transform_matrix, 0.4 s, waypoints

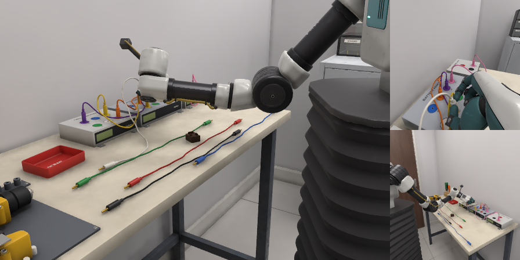R 576 -456 103, 49 -41 -77, -42 -88 20, 1, tips 18 35 106, 19 57 108, 7 45 62, -11 43 56, -22 42 51. Base. Camera 357 710 390, 5 -94 -33, -100 -5 -1
matrix: 0.760 -0.423 0.494 0.576 -0.223 -0.883 -0.413 -0.456 0.611 0.204 -0.765 0.103; gripper: 0.001; thumb: 0.018 0.035 0.106; index: 0.019 0.057 0.108; middle: 0.007 0.045 0.062; ring: -0.011 0.043 0.056; little: -0.022 0.042 0.051
base: 0.000 0.000 0.000

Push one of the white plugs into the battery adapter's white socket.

matrix: 0.525 -0.613 0.590 0.598 -0.372 -0.789 -0.489 -0.457 0.765 0.037 -0.643 0.095; gripper: 0.000; thumb: 0.019 0.045 0.101; index: 0.020 0.048 0.103; ring: -0.010 0.043 0.056
